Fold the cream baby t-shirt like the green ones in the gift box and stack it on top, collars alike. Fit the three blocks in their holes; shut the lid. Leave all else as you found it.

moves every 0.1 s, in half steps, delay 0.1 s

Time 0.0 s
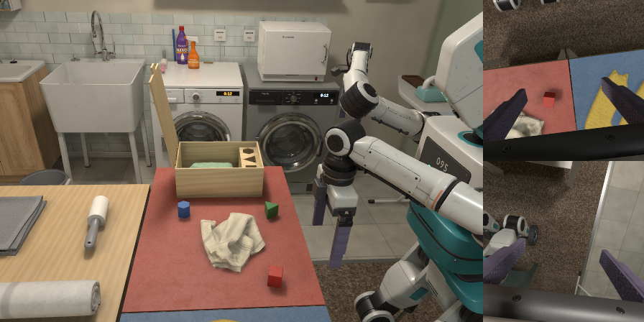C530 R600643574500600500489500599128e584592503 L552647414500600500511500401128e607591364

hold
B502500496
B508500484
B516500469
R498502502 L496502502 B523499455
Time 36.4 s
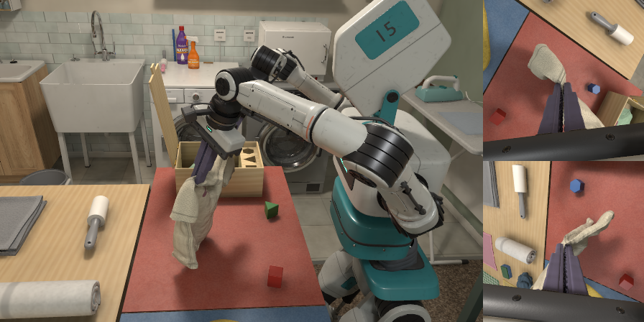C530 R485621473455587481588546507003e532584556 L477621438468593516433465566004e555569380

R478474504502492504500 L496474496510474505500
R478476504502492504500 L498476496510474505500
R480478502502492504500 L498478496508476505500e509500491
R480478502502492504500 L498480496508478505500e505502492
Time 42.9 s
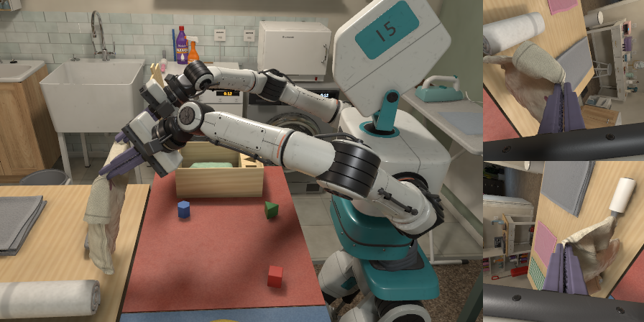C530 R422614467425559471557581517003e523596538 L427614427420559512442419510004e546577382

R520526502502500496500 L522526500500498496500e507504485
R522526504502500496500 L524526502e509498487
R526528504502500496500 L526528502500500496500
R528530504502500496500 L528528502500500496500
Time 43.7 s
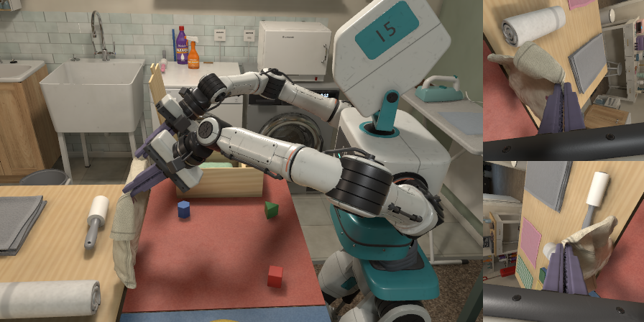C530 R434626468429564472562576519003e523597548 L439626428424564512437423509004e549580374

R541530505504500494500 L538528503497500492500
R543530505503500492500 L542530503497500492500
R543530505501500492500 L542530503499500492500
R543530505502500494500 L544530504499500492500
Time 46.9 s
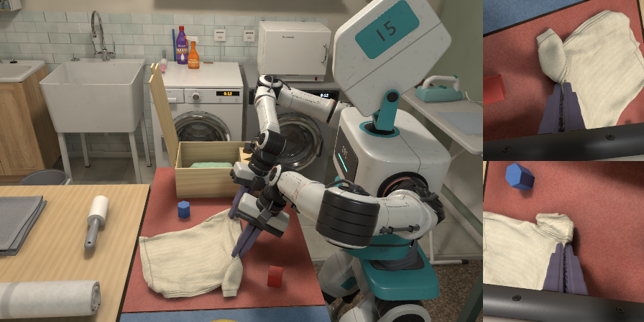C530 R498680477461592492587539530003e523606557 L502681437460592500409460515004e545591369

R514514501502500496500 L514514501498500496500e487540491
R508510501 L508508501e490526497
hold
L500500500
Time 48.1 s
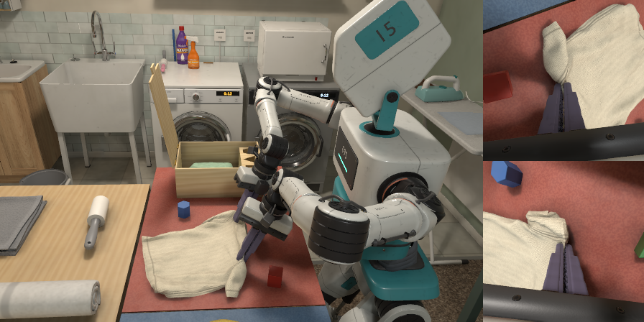C530 R501684478463593492588537530003e522608557 L505684438462592500409462517004e542598368

R515514507 L512512505498508498500
R517516509 L513514507498508500500
R519516509 L515514507498508500500
R519514509 L517514507500508500500
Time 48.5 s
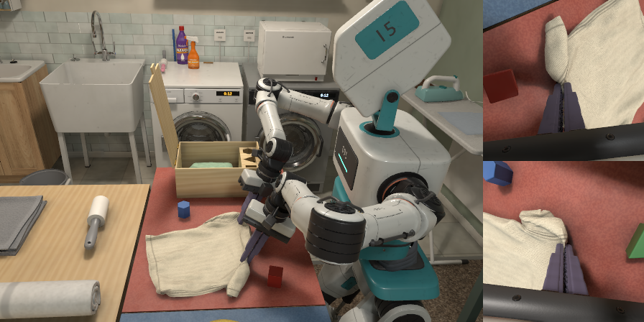C530 R505687480463593492588537530003e522609558 L508687439462593501410463523004e541599368

R517512507 L517514507500508498500
R515512507 L514512505498506498500
R512510505 L512510505498506500500
R510506505 L510508503
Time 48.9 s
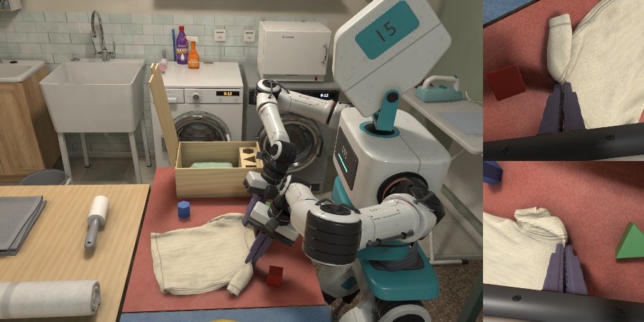C530 R508690481463593492588537530003e522610559 L511690441463593502411464528004e540601369

R508504501 L506504502500502500500e498510498
hold
hold
hold
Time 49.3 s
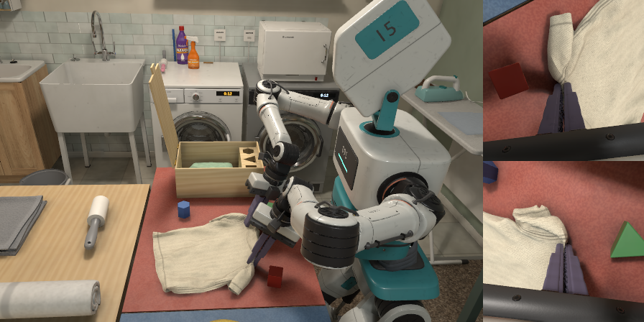C530 R509691481463593492588537530003e522611559 L512691441462593503412463529004e540602369

R498500502500502498520 L500500500500500498518
hold
R500500500
hold
hold
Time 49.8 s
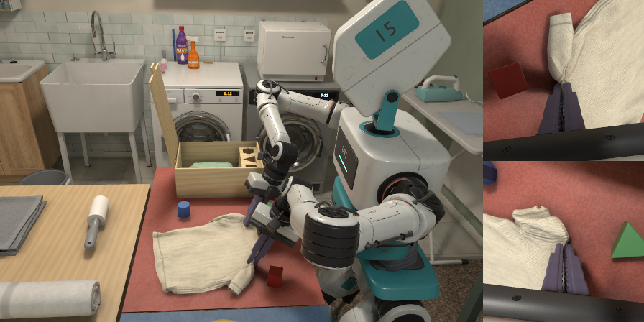C530 R509691482464593493588537529015e522611559 L512691441463593503411464529004e540602369

hold
L500500500
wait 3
R500492500 L500492500
R502482500502498502500 L502482500498502500500
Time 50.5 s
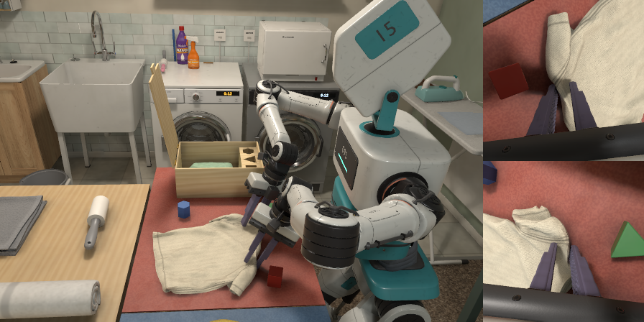C530 R509690482464593493588537530023e522611559 L512691441463593503411464529022e540602369

R506476500502498500500 L504472500
R508474501 L506468502500502498500
R508468501500500496500e506478506 L508464501500500496500
R510466501e508472501 L510462501500500496500
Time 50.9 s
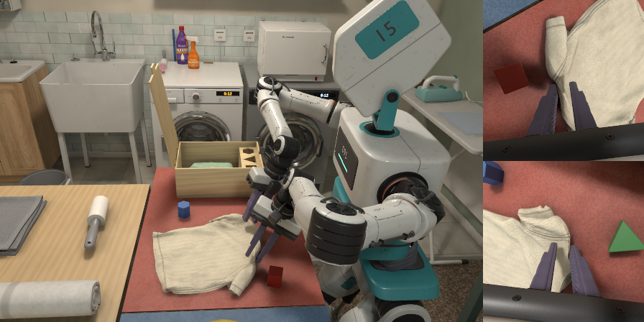C530 R510685482464593493588536531023e523608559 L513684441464593503411465531022e541599368

R508464501502500496500e506478502 L506462502500506494500
R508462501502500494500e506482502 L506464500497514492500
R506462500501502492500 L504464498498516494500
R506464500501500492500 L504466498500514494500
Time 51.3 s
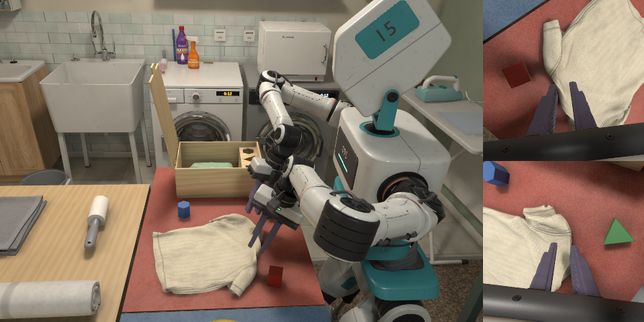C530 R512677482468595494589532531023e524603560 L515676441469595504412469537022e545595366

R506468500502500494500 L502470498500512494500
R502472502502500494500 L502474498498512494500
R502476500502500494500 L502480498498510494500
R502480500 L502486498500508496500
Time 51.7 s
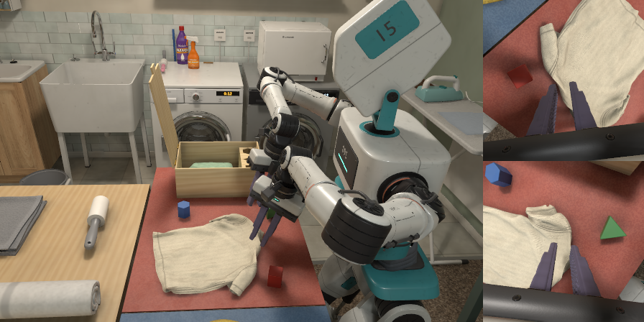C530 R513670482473596495591527531023e525600560 L515669441473596505415474545022e548594364

R502488500 L502492498
hold
hold
hold
hold
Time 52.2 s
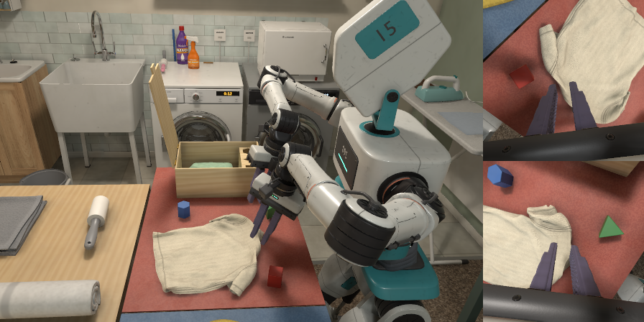C530 R514668482474596495591526531023e526599560 L516668440474596506416475547022e549594363

L498500500498506498518
R500502500500500498500 L494502500496512496500
L492502501496516496500
R500500500500500500500 L490502501496518496500e496498506
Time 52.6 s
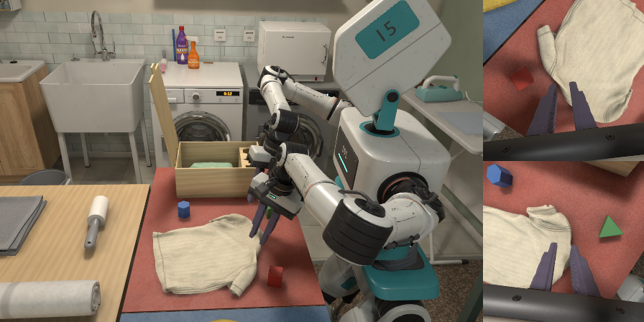C530 R514668482475597495592526531023e526599560 L515668441477597506418477553022e548594364

L488504501496522494500
L486506503493524492500
L486508501493526492500
L486510501494528494500
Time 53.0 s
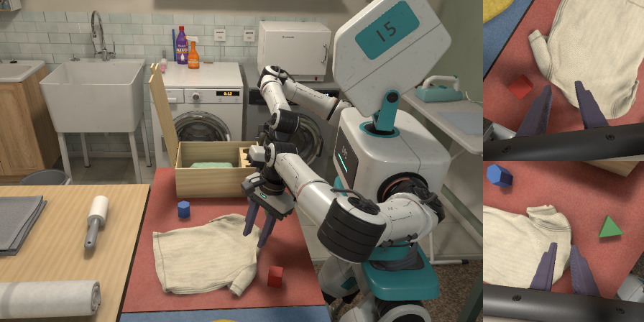C530 R514668482474597495591526531023e526599560 L512669441482598505428483567040e546595365

L486512501494528494500
L484514501491530493500
L482516501493530492500
L482520501493528492500
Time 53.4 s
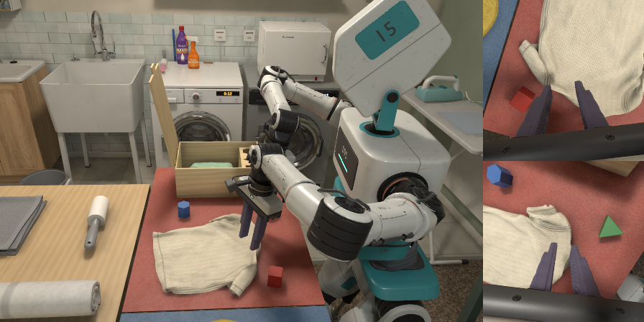C530 R514668482474596495591526531023e526599560 L509672441489599503444491582040e542597368

L484528501495526492500
L484534501497524492500
L486538501497522492500
L488540501497520492500
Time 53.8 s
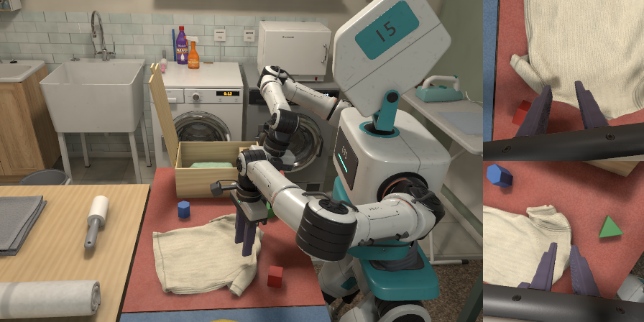C530 R514668482474596495591526531023e526599560 L505679441496600502461497592040e538600372

L488536501498516494500
L490528501498512496500
L494516500498508498500
hold
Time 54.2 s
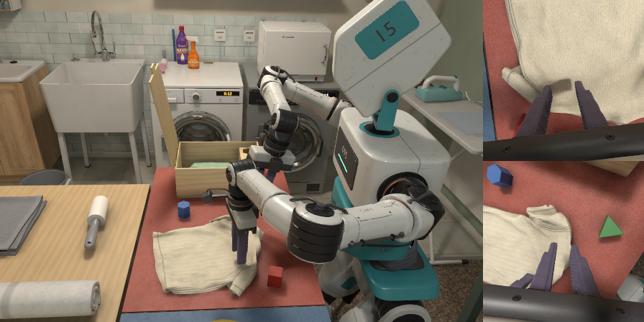C530 R514668482474597495591526531023e526599560 L503686442501600500471500596040e535605375

hold
hold
L500502500e502492500
L500508500
L502510500
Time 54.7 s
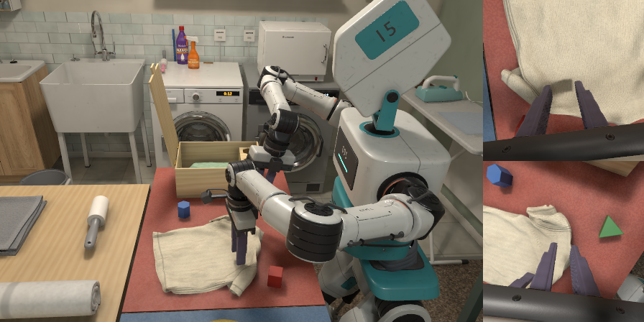C530 R514668482474597495591526531023e526599560 L503686442500600500472500596040e534605375

L502512500
L500510500
L500510500
L500512500
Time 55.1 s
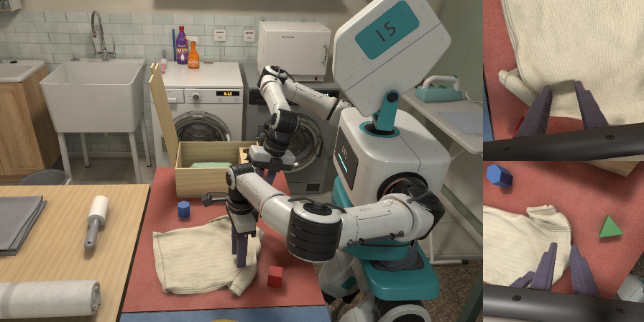C530 R514668482474597495591526531023e526599560 L503688442500600500472500596040e534605375

L500512500
L500512500502498502500
L500510502
L500510500
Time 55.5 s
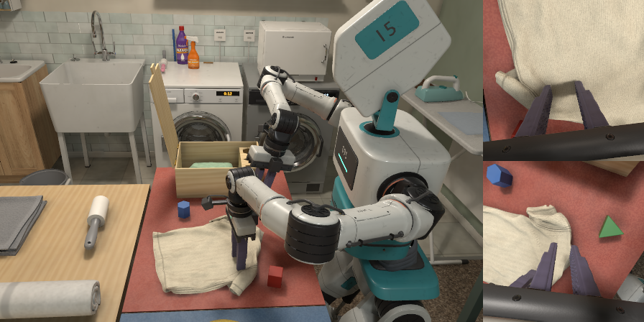C530 R514668482474597495591526531023e526599560 L503691442500600500472500596040e534606375

L500510500
hold
hold
L500500500
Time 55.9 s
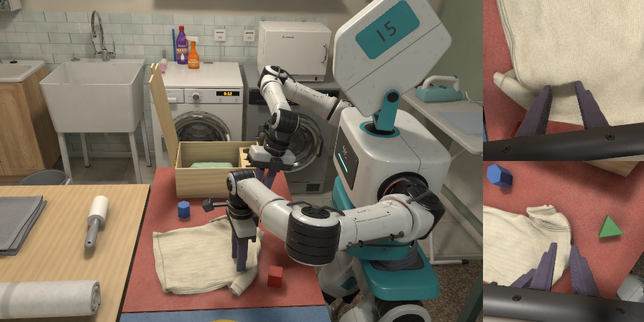C530 R514668482474596495591526531023e526599560 L503692442499600500471500596040e534607375

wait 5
L500502500
L500504500
hold
hold
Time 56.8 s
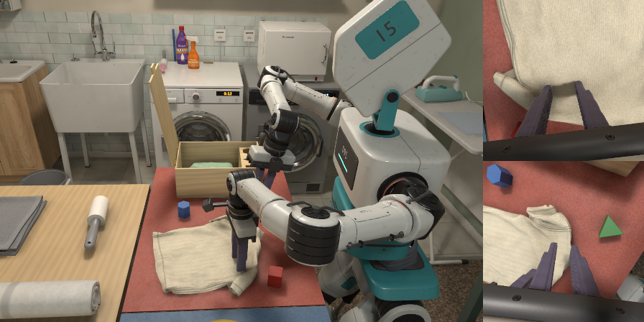C530 R514668482474597495591526531023e526599560 L503692442500600500471500596040e534607375

hold
L500504500
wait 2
L500504500500500500490
L500504500500500500490
L500504500500500500490
hold
L498504500502500500490
L498504500502500500490
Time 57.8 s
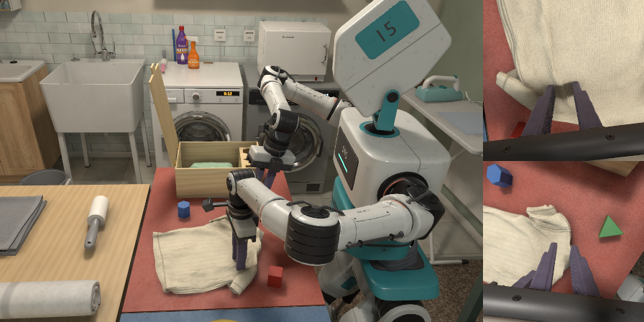C530 R514668482474597495591526531023e526599560 L503692442500600500471500596030e534607375

L500504500500500500490
hold
L500504502500500500490
L500504502502500500490
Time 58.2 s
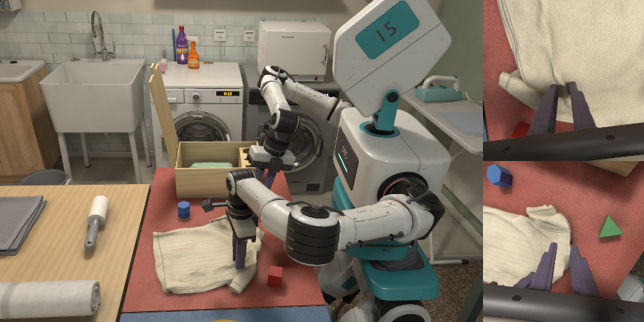C530 R514668482474597495591526531023e526599560 L503692441500600500471500596021e534607375

L500504502502500500490
hold
L500504500500500500494
L500504500500500500494
L500504500500500500494
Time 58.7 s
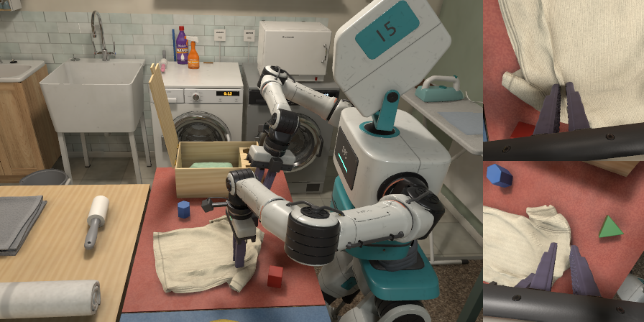C530 R514668482474597495591526531023e526599560 L503692442500600500471500596011e534607375

hold
L500506500
hold
hold
hold
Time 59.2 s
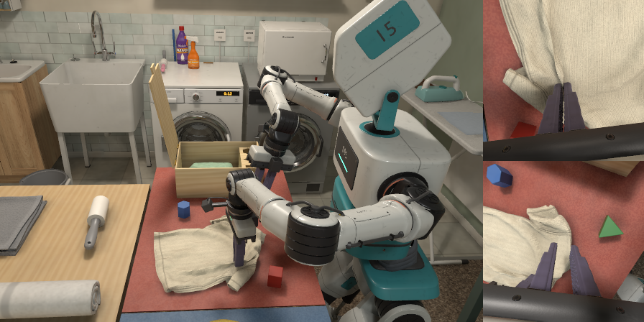C530 R514668482474597495591526531023e526599560 L503692442500600500471500596004e534607375

L500504500
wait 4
L500506500
hold
hold
L500504500
hold
hold
hold
L500506500
hold
hold
L500504500
hold
hold
hold
L500506500
hold
hold
L500504500
hold
hold
hold
L500506500
hold
hold
L500504500
hold
hold
hold
L500506500
hold
hold
L500504500
hold
hold
hold
L500506500
hold
hold
R500500498502494500500 L500504500
R502500498502486500500 L500500500502500498500
R504500496502482500500 L500498500502500496500
